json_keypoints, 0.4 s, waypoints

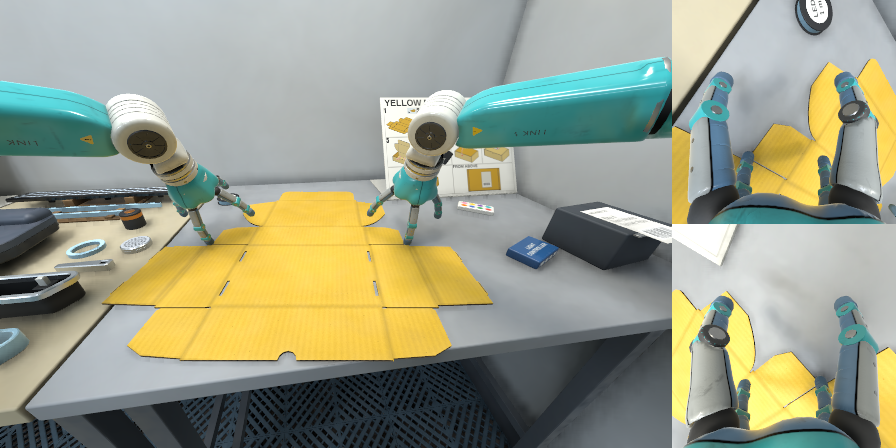R 627 -148 864, 45 -1 -89, -89 5 -45, 126, tips 0 -73 123, 72 0 123, 0 67 125, -72 0 123. L 620 258 869, 54 -2 -84, 84 -1 54, 125, tips 0 73 123, 73 0 123, 0 -66 126, -73 0 123. Base. Head 0 29. Camera 167 0 1089, 88 0 -48, 0 -100 0
{"right": {"points": [572.4, -146.7, 970.9, 691.9, -152.0, 897.2, 562.0, -144.8, 830.8], "thumb": [0.0, -72.6, 123.2], "index": [72.4, 0.0, 123.3], "middle": [0.0, 67.5, 125.5], "ring": [-72.4, 0.0, 123.3]}, "left": {"points": [555.6, 260.7, 970.1, 681.4, 257.4, 908.3, 559.5, 258.3, 830.0], "thumb": [0.0, 72.6, 123.2], "index": [72.8, 0.0, 123.1], "middle": [0.0, -65.7, 125.8], "ring": [-72.8, 0.0, 123.1]}, "base": [0.0, 0.0, 0.000], "head": [0.001, 0.500]}

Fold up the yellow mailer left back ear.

{"right": {"points": [536.5, -157.6, 964.0, 650.9, -151.5, 882.7, 516.8, -156.6, 824.9], "thumb": [0.0, -72.5, 123.2], "index": [72.3, 0.0, 123.3], "middle": [0.0, 83.0, 117.8], "ring": [-72.3, 0.0, 123.3]}, "left": {"points": [497.3, 252.1, 964.6, 615.1, 259.6, 888.4, 484.0, 249.0, 824.8], "thumb": [0.0, 72.7, 123.1], "middle": [0.0, -85.5, 116.3]}, "base": [0.2, 0.0, 0.000], "head": [-0.001, 0.500]}
